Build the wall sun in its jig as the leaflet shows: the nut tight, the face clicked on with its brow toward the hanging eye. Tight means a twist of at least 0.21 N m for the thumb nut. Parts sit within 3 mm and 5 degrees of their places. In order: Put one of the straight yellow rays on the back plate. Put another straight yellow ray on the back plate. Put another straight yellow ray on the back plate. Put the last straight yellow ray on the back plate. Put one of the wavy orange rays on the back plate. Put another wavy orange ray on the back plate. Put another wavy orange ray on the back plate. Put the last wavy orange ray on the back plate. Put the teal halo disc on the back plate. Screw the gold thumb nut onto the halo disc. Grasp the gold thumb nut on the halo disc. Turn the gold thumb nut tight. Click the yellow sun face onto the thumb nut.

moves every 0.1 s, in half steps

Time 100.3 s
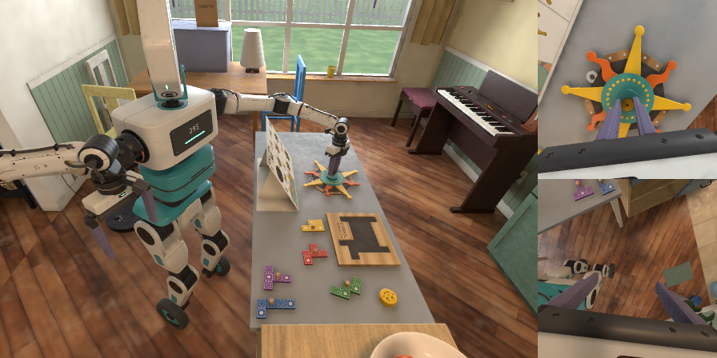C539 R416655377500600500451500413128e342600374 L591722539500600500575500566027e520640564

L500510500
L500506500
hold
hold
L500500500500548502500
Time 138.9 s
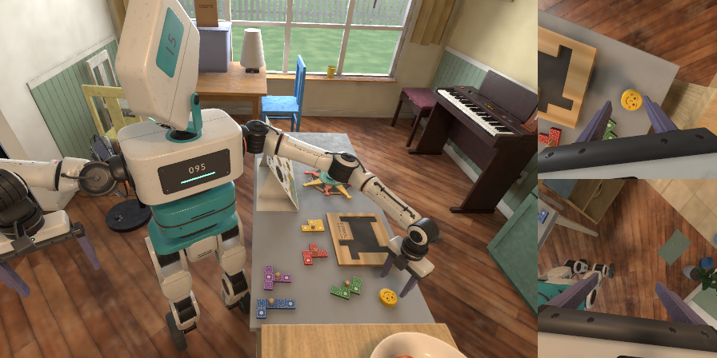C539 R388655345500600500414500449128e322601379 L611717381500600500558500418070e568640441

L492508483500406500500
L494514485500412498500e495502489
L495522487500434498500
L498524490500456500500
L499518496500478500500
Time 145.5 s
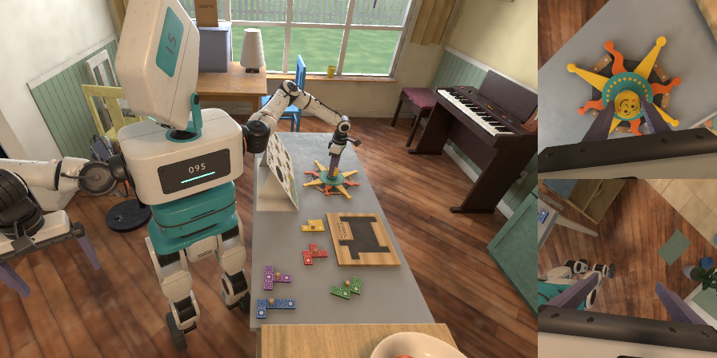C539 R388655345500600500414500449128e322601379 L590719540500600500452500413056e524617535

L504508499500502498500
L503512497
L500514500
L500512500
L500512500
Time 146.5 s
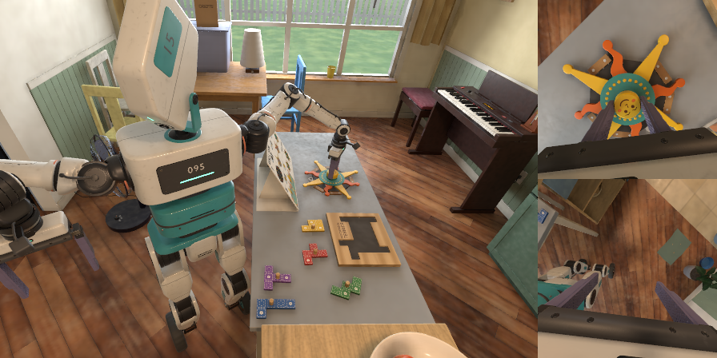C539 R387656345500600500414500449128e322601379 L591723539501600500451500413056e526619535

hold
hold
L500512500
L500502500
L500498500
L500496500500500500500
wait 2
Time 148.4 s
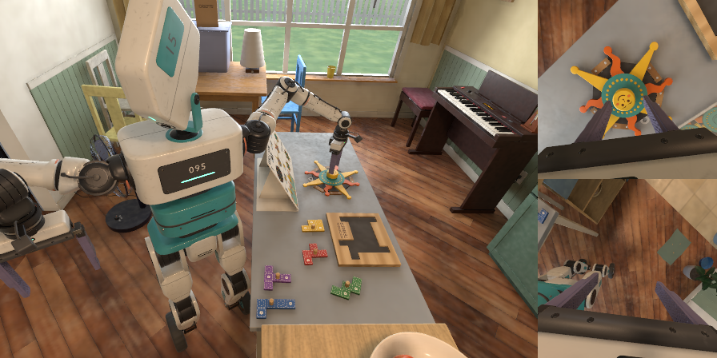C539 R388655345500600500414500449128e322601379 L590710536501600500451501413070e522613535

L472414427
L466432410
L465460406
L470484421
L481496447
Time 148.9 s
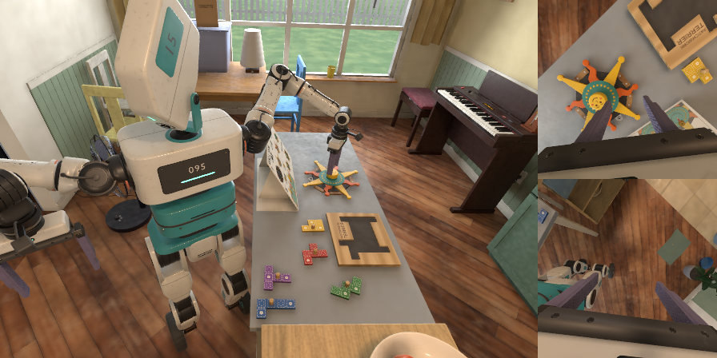C539 R388655345500600500414500449128e322601379 L581697514501600501451501413070e515601534

L489500470
hold
hold
hold
hold
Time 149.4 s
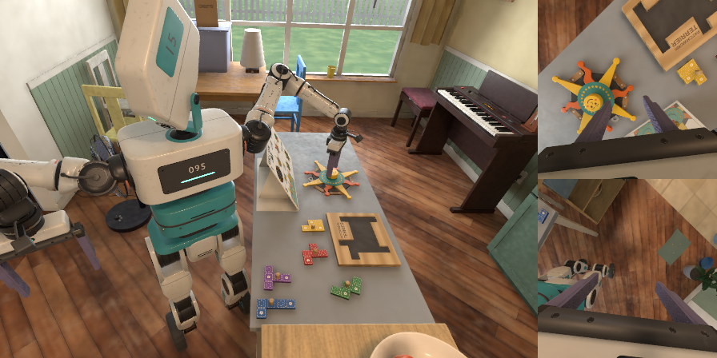C539 R388655345500600500414500449128e322601379 L580697511500600500451500413070e515600534

hold
hold
hold
hold
hold
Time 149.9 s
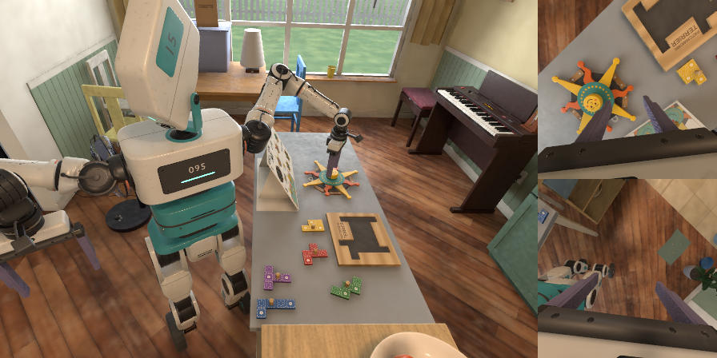C539 R388655345500600500414500449128e322601379 L580697511500600500451500413070e515600534

done
